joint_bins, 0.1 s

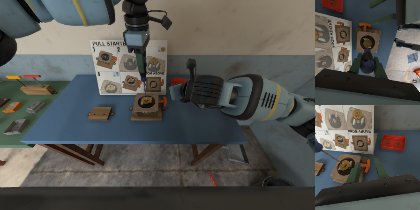R joints 105 37 -78 122 -145 75 66, 563 -71 156, 74 28 -62, 35 -94 0, 40. L joints 143 12 -100 68 113 -94 138, 573 56 262, 0 0 -100, -99 12 0, 33. Torso joints 376. Base. Head 0 50. Camera 203 0 473, 64 0 -76, 0 -100 0

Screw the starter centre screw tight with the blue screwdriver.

128 128 128 128 128 128 128 93 126 129 131 129 125 127 107 55 128 128 128 128 128 128
